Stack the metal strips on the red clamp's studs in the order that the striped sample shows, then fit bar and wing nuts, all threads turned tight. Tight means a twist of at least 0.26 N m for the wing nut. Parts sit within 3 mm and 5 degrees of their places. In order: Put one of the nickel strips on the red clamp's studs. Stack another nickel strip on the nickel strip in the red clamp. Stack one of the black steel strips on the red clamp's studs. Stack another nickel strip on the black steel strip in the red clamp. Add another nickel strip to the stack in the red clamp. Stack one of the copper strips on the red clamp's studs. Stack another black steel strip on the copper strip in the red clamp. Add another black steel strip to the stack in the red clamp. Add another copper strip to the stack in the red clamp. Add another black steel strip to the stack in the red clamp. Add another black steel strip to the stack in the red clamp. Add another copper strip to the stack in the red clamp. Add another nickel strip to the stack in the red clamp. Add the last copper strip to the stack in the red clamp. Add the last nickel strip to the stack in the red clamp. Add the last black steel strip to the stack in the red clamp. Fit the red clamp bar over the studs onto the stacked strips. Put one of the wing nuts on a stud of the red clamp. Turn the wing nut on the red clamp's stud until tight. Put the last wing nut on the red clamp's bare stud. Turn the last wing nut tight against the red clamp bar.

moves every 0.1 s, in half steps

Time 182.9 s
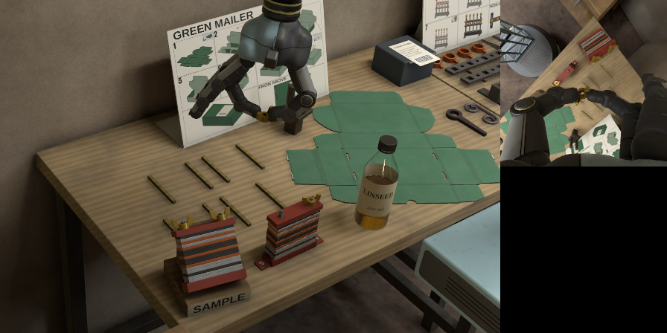C536 R526673526494599487402496518011t500480658i530607670m500515660r470609669e633555513

R571512513499508498500
R547566510499508498500
R521600506499506496500
R508608504499506498500
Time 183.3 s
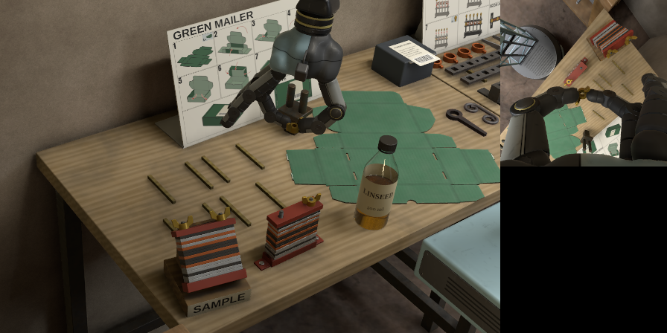C536 R537683528494599487403497523011t500480658i530607670m500515660r470609669e637554511

R503608501500506500500
R500608500500506500500
R498606501502506499500
R500602500503506501500
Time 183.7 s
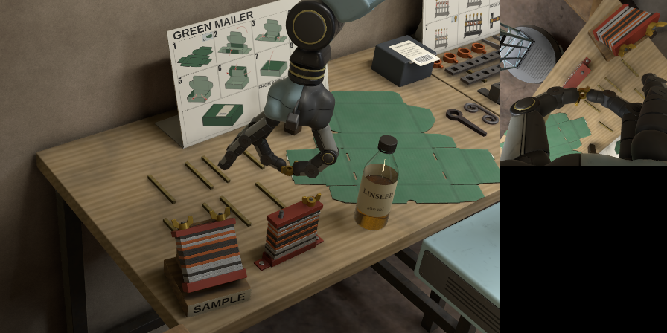C536 R537706528494599487404498528011t500480658i530607670m500515660r470609669e624558521

R500582500501504502500
R502558499
R501530502
hold
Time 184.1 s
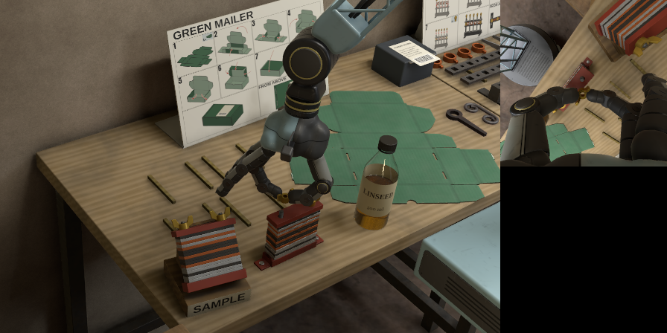C536 R537719528494599487404498529011t500480658i530607670m500515660r470609669e616561527

hold
hold
hold
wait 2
R498500486500504500500
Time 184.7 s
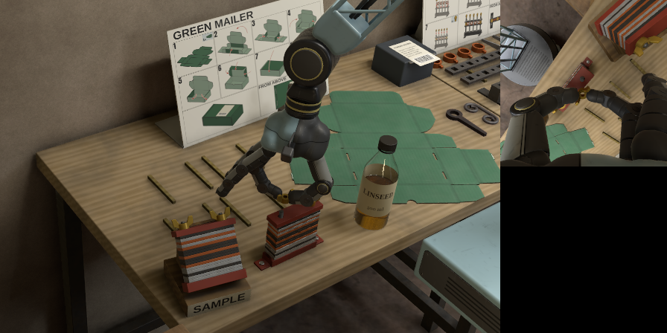C536 R537719528493599487404497529011t500480658i530607670m500515660r470609669e616561527

R493502473499508498500
R493504473501508497500
R494508483499506498500
R498508492
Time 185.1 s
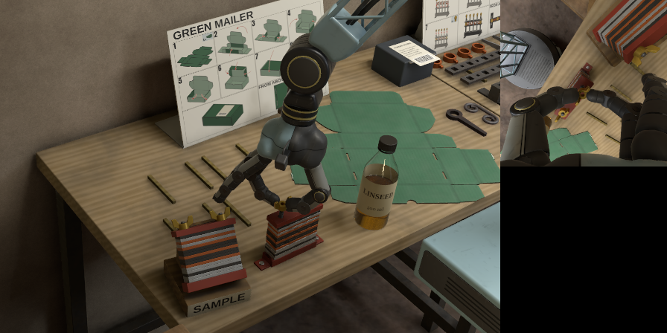C536 R536720523494599488406499534011t500480658i530607670m500515660r470609669e614562525

R499506498
R500506500
R500508500
R500510500
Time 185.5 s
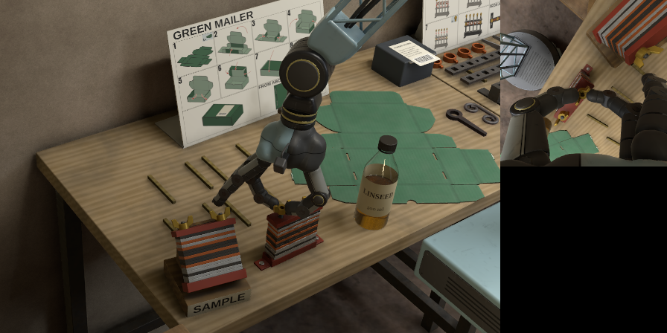C536 R536722523494599487406499535011t500480658i530607670m500515660r470609669e612562526

R500508500
R500504500
R500502500
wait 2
R500500500502504499500t500502499m500498499
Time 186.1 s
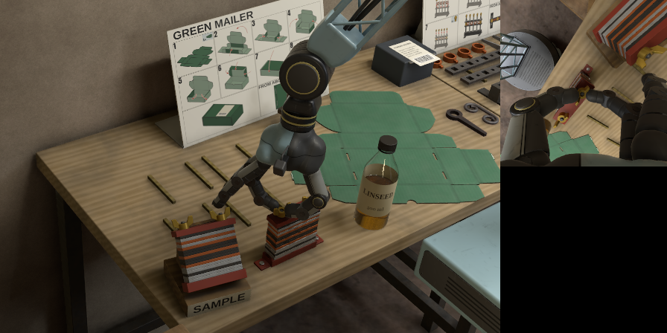C536 R536723523494599487406499535011t500480658i530607670m500514659r470609669e612563526

R502500499502508499500t500500501m500499500
R501498497502510499500t500499500m500501500
R501496497503514497500
R503496497505518496500t500498500m500501500
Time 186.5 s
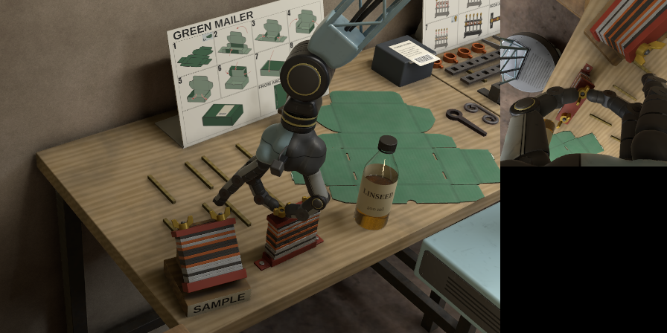C536 R536722523494599489409499542012t500480658i530607670m500515660r470609669e612562524

R503494497506522498500t500498500m500502500
R505492496506526498500t500495500i500501499m500506500r500501499
R506490494505528496500t500492500i500509494m500511500r500508494
R509490489504528494500t500490500i500513491m500512500r500512491
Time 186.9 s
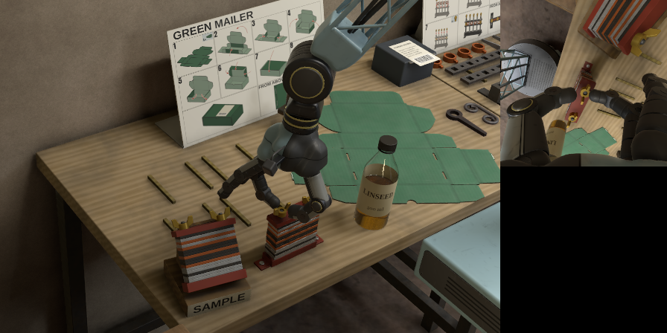C536 R537721522495600494418499557023t500475658i530609669m500521660r470611668e613561519

R511490490504528494500t500488501i500513491m500512500r500512491
R511488490505528496500t500488504i500509493m500511502r500508494
R511488490505528496500t500488510i500505496m500511508r500504496
R510492491504526494500t500489513i500502498m500509511
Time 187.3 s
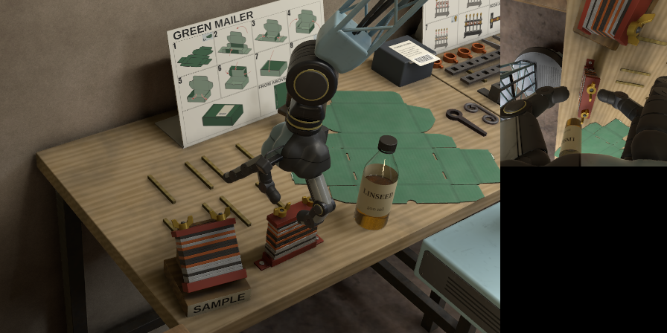C536 R539719520497600498432499573051t500461662i530622659m500536663r470623659e615560514

R510494492504522494500t500491513i500502498m500506512r500503497
R518496498503514497500t500495508i500502498m500506509r500503497
R532498500t500499503i500503497r500503497
R541500491t500499501r500503497
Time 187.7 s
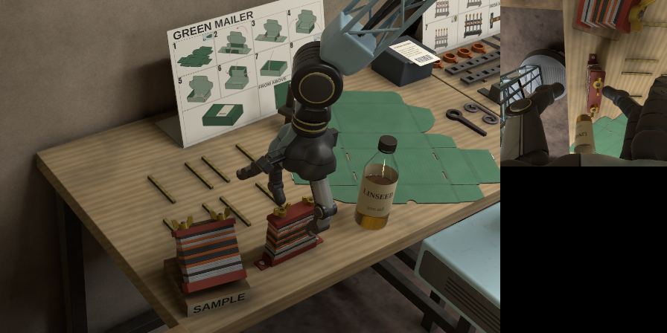C536 R544718519500600501440499580070t500452675i530622659m500545676r470619662e617559511

R543500476t500501499r500503497
R528500457i500504496r500503497
R507500449t500501499r500506494
R477500455m500497500r500507494
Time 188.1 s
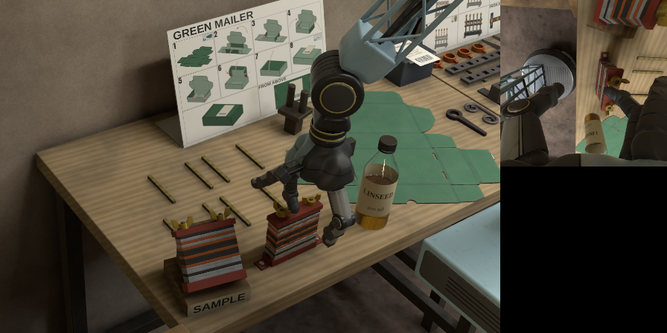C536 R549718512499600501440499580072t500453675i530622659m500548677r470618663e621557508

R457500470m500496500
R449500498r500504497
R452502522r500503497
R472502543
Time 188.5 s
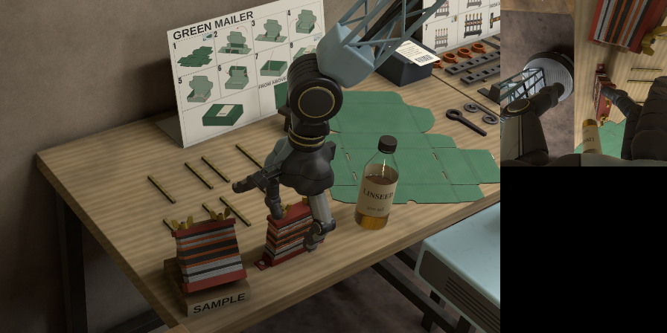C536 R540718510500600501440499580067t500453675i530622659m500543676r470623658e614559509

R496500552m500502500
R524500547m500503501
R543500530m500504501
R552500504m500504501
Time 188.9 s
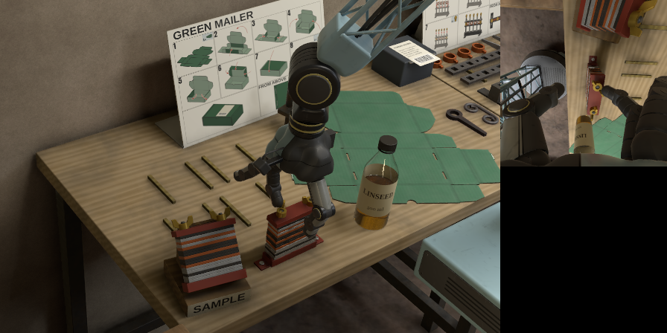C536 R543718519500600500440500580069t500453675i530622659m500545677r470625657e616559511

R549500478m500502500
R530502457
R506500448m500498499
R477500455m500496499
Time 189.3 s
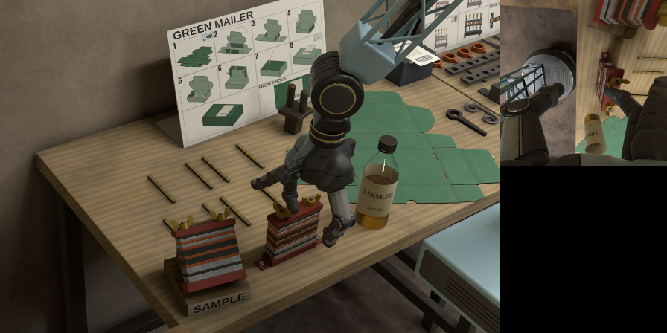C536 R549718511499600501440499580074t500453674i530622659m500550677r470625657e621557508

R457500470
R447500498m500497500
R451500524
R474502544
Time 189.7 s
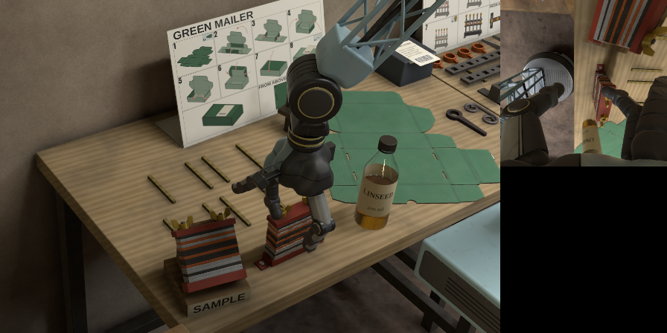C536 R540718510500600501440499580067t500453674i530622659m500543676r470625657e614559509

R498502551
R525500544m500502500
R543500530m500503500
R551500502
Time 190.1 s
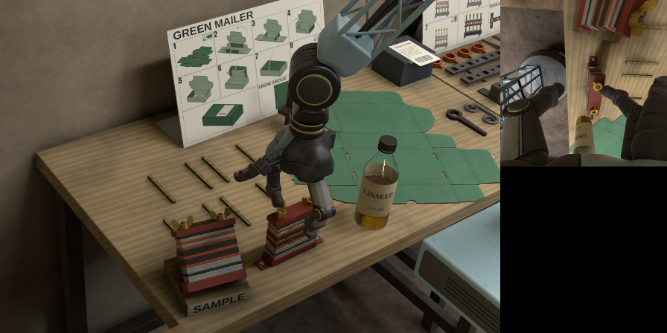C536 R543719519500600500440500580069t500453674i530622659m500545677r470625657e616559512

R547500476m500502500
R528500455
R504500448m500498500
R478500457m500496500
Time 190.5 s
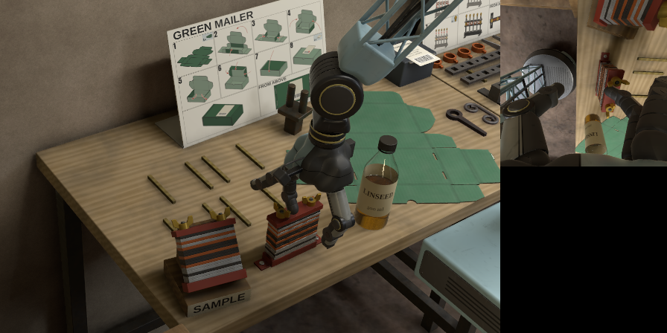C536 R549718513499600501440499580074t500453674i530622659m500550677r470625657e620557508

R457502472m500495500
R449500498m500496500
R453500524
R472500545
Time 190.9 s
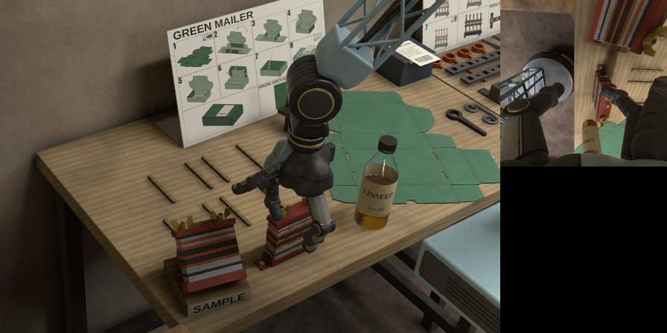C536 R540719510500600501440499580067t500453674i530622659m500543677r470625657e614559509

R498502553m500502500
R525502544m500503500
R545500528m500504501
R553500502m500505501
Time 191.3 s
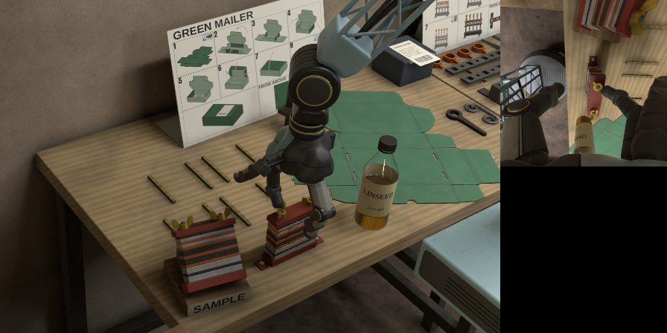C536 R543719519500600500440500580069t500453674i530622659m500545677r470625657e616559512

R547500476
R528500455
R504500448m500497499
R476500457m500496499
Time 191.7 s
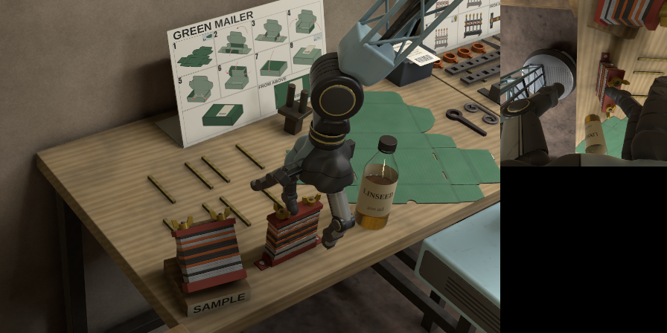C536 R549719513499600501440499580074t500453674i530622659m500550677r470625657e620557508

R455500472m500495499
R448500500
R453502524m500498500
R474502544m500500501
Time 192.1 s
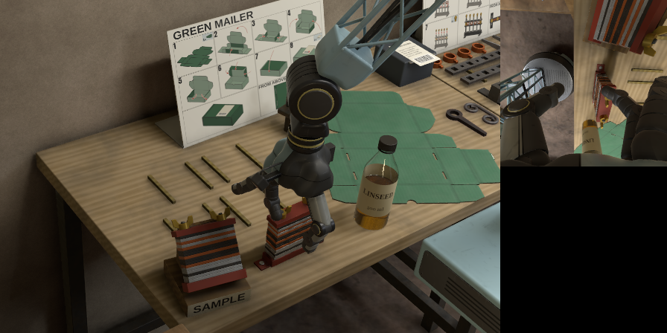C536 R539719510500600501440499580067t500453674i530622659m500543676r470625657e613560509

R498502553m500502501
R524502547m500503501
R538504532m500504500
R539502504m500504500
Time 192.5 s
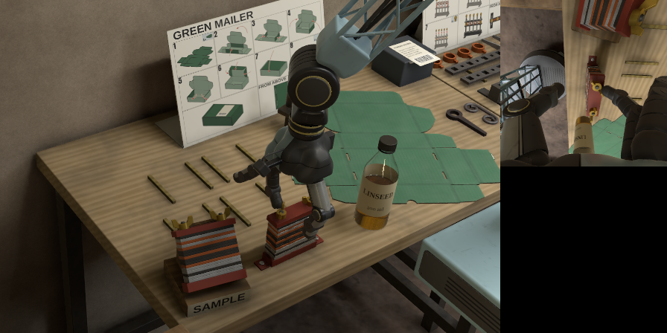C536 R541719519500600500440500580068t500453674i530622659m500544677r470625657e615559512

R534500476
R532500462m500499500
R533500460m500492500
R530502463m500483500
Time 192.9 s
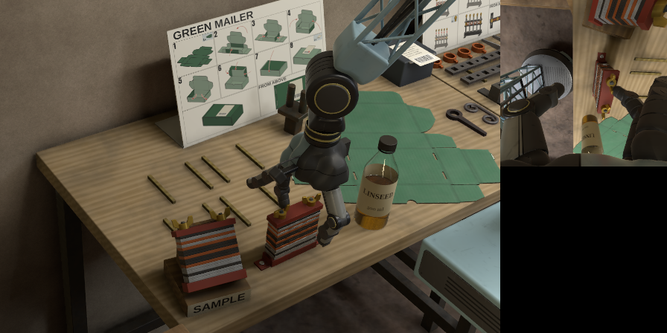C536 R547719515499600501440499580088t500453674i530622659m500564677r470625657e619558509

R524502469m500474500
R520502477m500463499
R517500480t500499500m500455498
Rm500447497
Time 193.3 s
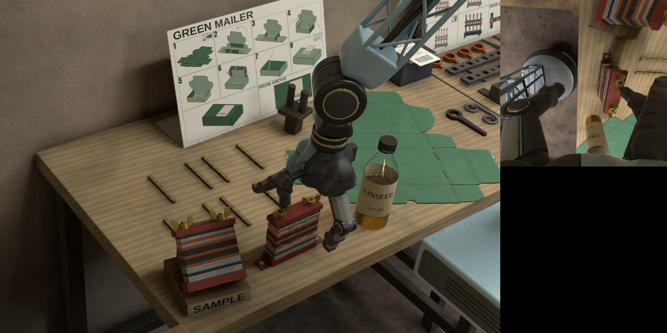C536 R550720512499600501440499580102t500453674i530622659m500578675r470625657e621557508

Rm500441495
Rm500436493
R513500483499500498500m500431490
Rm500428489
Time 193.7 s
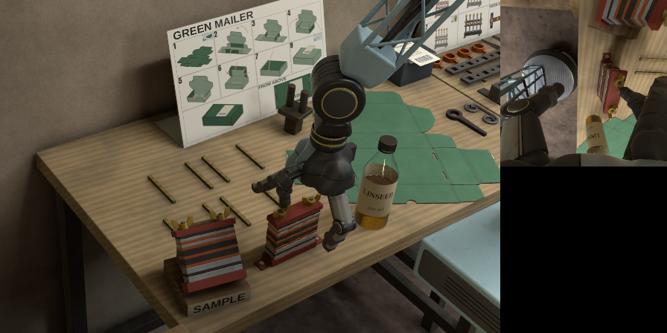C536 R550720512499600501441499580101t500452674i530622659m500577675r470625657e620557509

Rm500427489
hold
R514502485t500505500i500502498m500468503r500498502
R502502499t500516498i500499501m500463502r500493506
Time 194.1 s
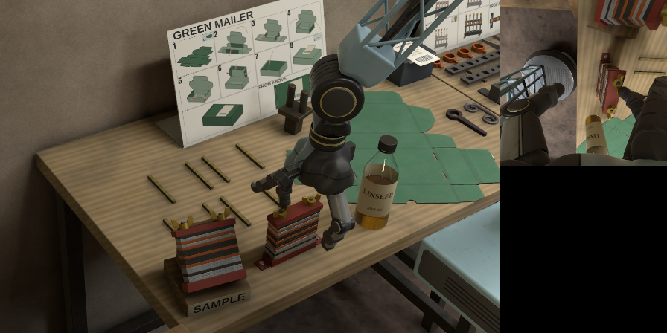C536 R549720512499600501441499581097t500454674i530621660m500575676r470624658e620557509

R489498518t500526495i500495504m500448499r500493506
R476494535t500526493i500493506m500442495r500492506
R474486536t500518494i500492506m500448493r500492506
R483470525t500509487i500492506m500458490r500492506
